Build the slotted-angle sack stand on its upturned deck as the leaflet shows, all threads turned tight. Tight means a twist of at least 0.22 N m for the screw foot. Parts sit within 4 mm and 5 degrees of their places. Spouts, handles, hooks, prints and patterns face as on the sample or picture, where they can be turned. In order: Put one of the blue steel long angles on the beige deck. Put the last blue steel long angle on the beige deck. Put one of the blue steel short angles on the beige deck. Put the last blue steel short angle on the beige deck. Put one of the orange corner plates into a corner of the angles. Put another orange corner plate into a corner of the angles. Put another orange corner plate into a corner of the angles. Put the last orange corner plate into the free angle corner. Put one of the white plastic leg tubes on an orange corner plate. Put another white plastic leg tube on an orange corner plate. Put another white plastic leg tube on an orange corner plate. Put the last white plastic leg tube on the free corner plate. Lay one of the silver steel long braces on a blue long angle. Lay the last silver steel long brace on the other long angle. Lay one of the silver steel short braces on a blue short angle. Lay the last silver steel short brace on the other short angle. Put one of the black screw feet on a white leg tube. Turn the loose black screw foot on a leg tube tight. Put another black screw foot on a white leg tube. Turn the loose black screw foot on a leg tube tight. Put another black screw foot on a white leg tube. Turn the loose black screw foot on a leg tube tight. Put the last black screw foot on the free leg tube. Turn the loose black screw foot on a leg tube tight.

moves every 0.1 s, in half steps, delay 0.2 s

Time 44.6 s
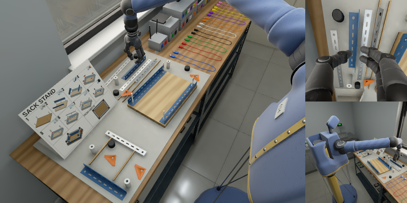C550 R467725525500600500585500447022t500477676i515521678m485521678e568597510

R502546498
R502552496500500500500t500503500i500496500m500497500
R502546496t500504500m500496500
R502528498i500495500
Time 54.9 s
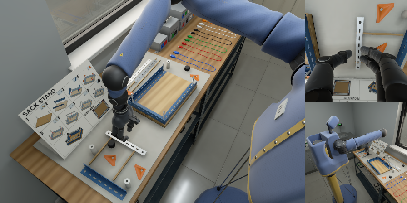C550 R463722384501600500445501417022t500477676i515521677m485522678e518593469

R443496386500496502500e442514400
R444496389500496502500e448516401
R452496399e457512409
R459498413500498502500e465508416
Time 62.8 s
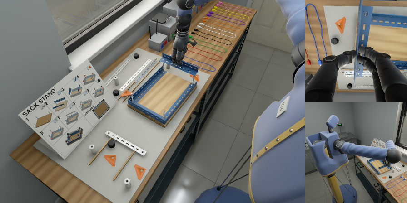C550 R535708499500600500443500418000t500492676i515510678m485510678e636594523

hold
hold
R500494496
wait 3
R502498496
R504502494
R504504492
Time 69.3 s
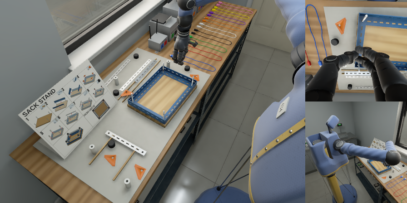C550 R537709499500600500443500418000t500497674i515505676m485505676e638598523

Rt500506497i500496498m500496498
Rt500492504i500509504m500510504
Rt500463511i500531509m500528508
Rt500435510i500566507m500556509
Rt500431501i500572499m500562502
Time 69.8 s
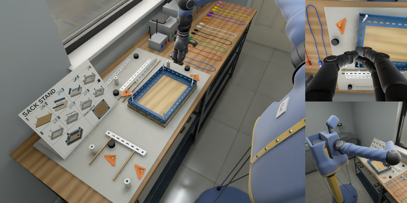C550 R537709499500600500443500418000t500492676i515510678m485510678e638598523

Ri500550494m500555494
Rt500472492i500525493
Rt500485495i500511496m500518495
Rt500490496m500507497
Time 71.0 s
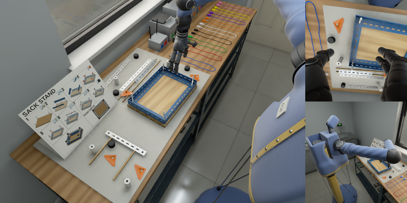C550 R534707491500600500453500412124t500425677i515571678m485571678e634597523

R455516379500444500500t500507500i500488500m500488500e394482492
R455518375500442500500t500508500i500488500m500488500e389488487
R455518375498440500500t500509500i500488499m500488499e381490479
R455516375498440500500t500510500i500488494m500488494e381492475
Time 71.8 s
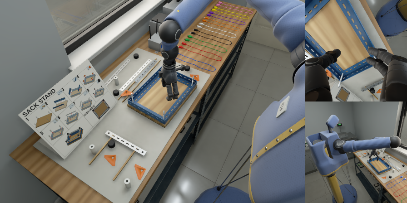C550 R515715441501600501535501406072t500445677i515539669m485539669e584589515

R455518375498442500500t500512486i500498498m500498498e378508435
R453518373498442502500t500512485i500499500e382510427
R455518375498442502500t500510494i500497499m500497499e388514421
R455516377500442500500t500507503i500492498m500492498e393514418
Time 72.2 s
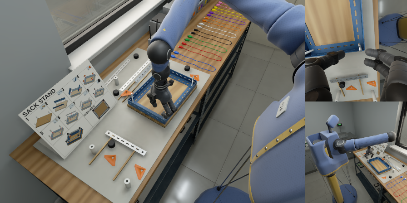C550 R504720414501600501572500431050t500460666i515533660m485532660e553589501

R455518375500442500500t500497503i500500501m500500501e395516408
R453518375498442502500t500499496i500502501m500502501e405516404
R453516377498442502500t500499496i500502501m500502501e414512401
R459516381498444500500t500502496i500502500m500502500e422514399
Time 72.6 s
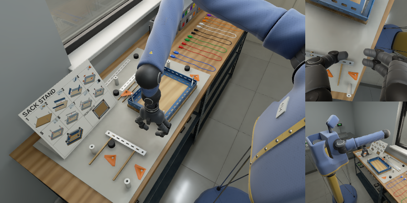C550 R494725387501600501595499469041t500465664i515529660m485529660e527592480

R461516386500446500500e430516402
R464512400500454502500e443512413
R471512418498462502500e460510432
R480514439498470502500
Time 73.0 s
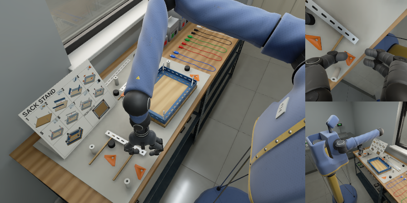C550 R485729361501600501599499511042t500467659i515531660m485531660e509594456

R487516455500478502500
R492518473
R497518490498496500500
R502510498
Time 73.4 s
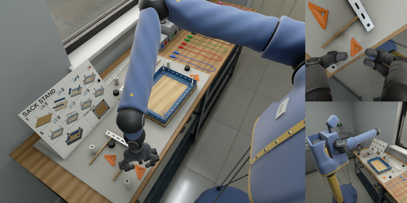C550 R481732350500600501595499530042t500467659i515532660m485531660e501596442

hold
hold
R500498496
hold
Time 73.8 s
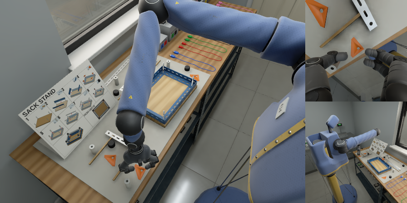C550 R480734349501600500595499532042t500467659i515532660m485531660e501598442

hold
hold
R502500498
hold
R500498498
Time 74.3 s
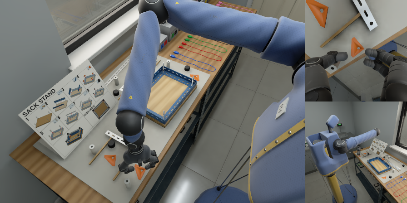C550 R480734349501600500595499532042t500467659i515532660m485531660e501598442

hold
hold
R502506500
R502518502
R502534502
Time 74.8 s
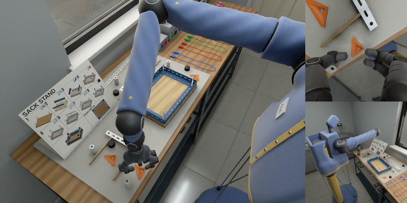C550 R480735349501600500595499532042t500467659i515532660m485531660e501598442

R500546500
R500544500
R502532500
R502518498
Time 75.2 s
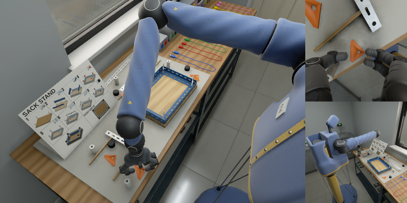C550 R480743350501600500595499532042t500467659i515532660m485531660e500604442

hold
hold
hold
hold
R502498498
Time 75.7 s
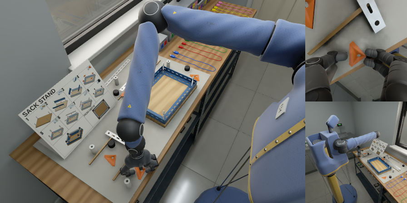C550 R480747350501600500595499532042t500467659i515532660m485531660e500607441

R502502498
R502506498e498504494
R500498498e502504504
Re502504504
hold
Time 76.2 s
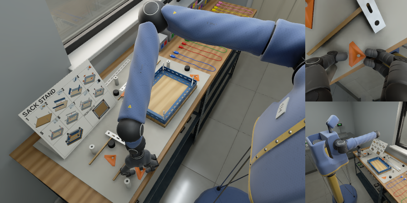C550 R480747350501600500595499532042t500467659i515532660m485531660e500607441

hold
hold
R502498496
Rt500502500i500499500
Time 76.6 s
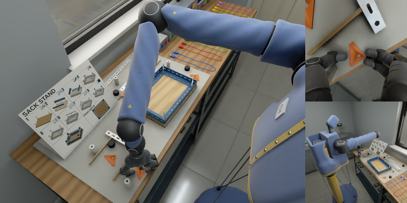C550 R480747350501600500595499532042t500467659i515532660m485531660e500607441

Rt500506500i500495500m500495500
hold
Rt500504500i500495500m500495500
R500500498t500502500i500495500m500495500
Rt500497500i500495500m500501500
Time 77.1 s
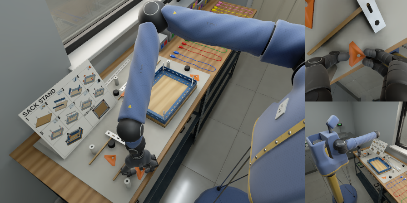C550 R480747350501600500595499532033t500472659i515528660m485528660e500607441

Rt500499500i500499500m500499500
Rt500501499i500499499m500498499
Rt500504499i500498499m500496499
Ri500497499
hold
Rt500504498m500495499
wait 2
R502490498
R502476498502502500500
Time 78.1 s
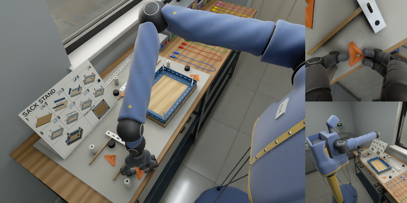C550 R480747350501600500595499532032t500471658i515525660m485527660e500607441

R506464508502510500500
R515458525500520500500
R525458550500536500500
R532458570500550500500e544482577
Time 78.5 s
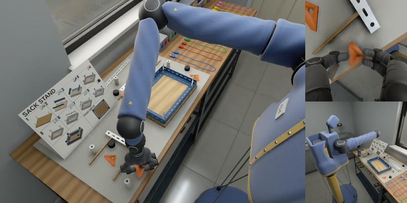C550 R481742352501600501596499527032t500471658i515525660m485527660e500605442

R539456588500564500500e557476591
R546452601500574500500e572480604
R550450607500580500500e584480609
R550450609500582498500e594476610
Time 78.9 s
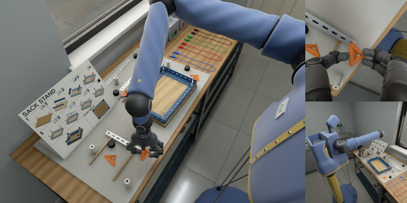C550 R488732369500600500599500485032t500471658i515525660m485527660e510599459

R548448609502582498500e598474604
R548450607502580498500e604478598
R544452599502574498500e601478584
R541458589502566498500e596480572
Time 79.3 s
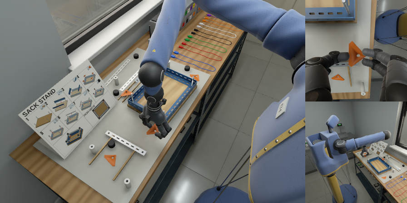C550 R499722393500600500572500431032t500471658i515525660m485527660e530594483

R534464574502556498500e585484559
R528472562500548498500e575488546
R521490545500536500500e558502535
R516510531502524500500
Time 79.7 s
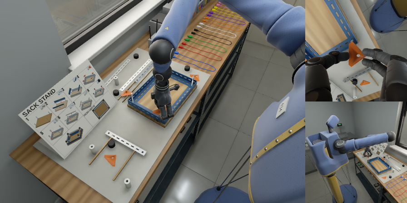C550 R507713412500600500532500405032t500471658i515525660m485527660e551589499

R509522517502514498500
R504524504
R500516498
hold
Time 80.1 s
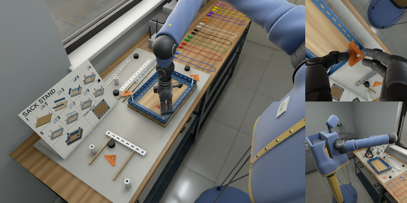C550 R510716419501600500516500401032t500471658i515525660m485527660e559591505

hold
hold
hold
hold
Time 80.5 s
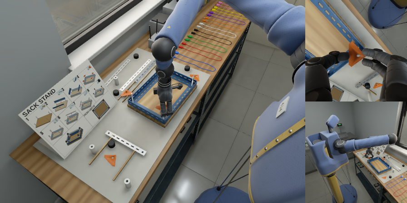C550 R510718419501600500516500401032t500471658i515525660m485527660e559593505

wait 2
R502502496
R502506494
R502506496
R502504498
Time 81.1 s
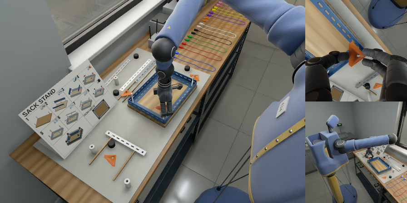C550 R510719418501600500516500401032t500471658i515525660m485527660e559593505

R502504498
R500506496
R500508496
R502506498
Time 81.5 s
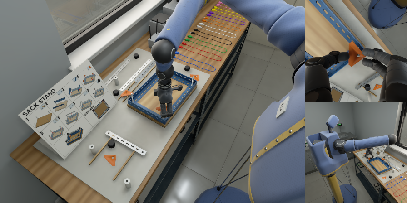C550 R510720418501600500516500401032t500471658i515525660m485527660e558594505

R502502498
hold
hold
R500510498
R500522498
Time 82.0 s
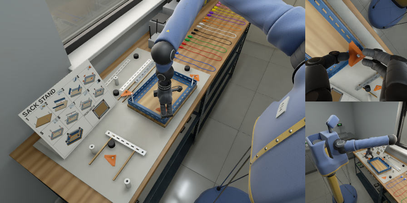C550 R510722418501600500516500401032t500471658i515525660m485527660e558596504

R502532498
R502534496500498502500e498520500
R502530496e500520500
R500522498e502516502
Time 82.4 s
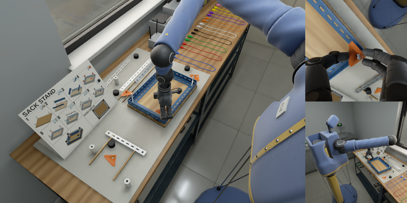C550 R510725418501600500516500401032t500471658i515525660m485527660e557599504

R502510498e504510502
Re504506502
hold
R500498498
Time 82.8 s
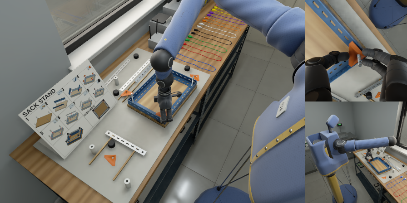C550 R510732418500600500517500401032t500471658i515525660m485527660e556601504

hold
R500498496
R500498494t500503499i500498499m500496498
R502498494t500501500i500499500m500499500
R502498494t500499500i500501500m500501500
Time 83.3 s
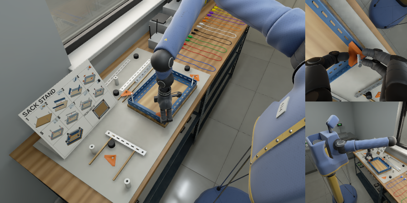C550 R510732418500600500517500401032t500471659i515524660m485527660e556602504

Rt500498499i500503500m500503500
Rt500496499i500504500m500504500
Rt500496500i500505500m500505500
hold
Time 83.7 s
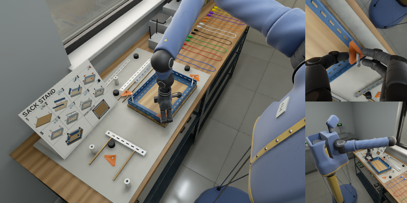C550 R510732418500600500517500401034t500470659i515525660m485527660e556602504

Ri500502500m500504500
Rm500503501
hold
Ri500502500m500500501
Rt500501500m500499500
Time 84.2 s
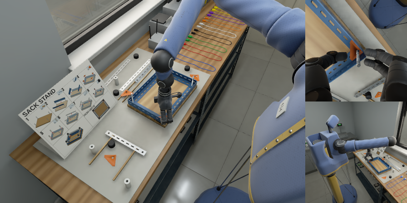C550 R510732418500600500517500401044t500466659i515531660m485533661e556602504

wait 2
R498486496t500497500i500503500m500502499
R494476492500504500500t500497500
R477478477500510500500m500502500
R458488461500518498500
R433494442502528498500
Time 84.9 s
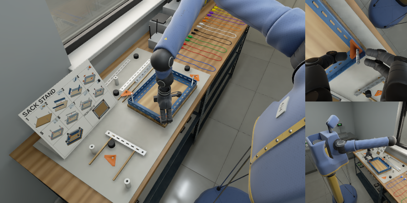C550 R509730417500600500516500401047t500465658i515534660m485534660e555600503

R414498427502536500500e413504439
R403500416500542502500e412508431
R397500414500546502500e412518423
R397500412500546502500e416520421
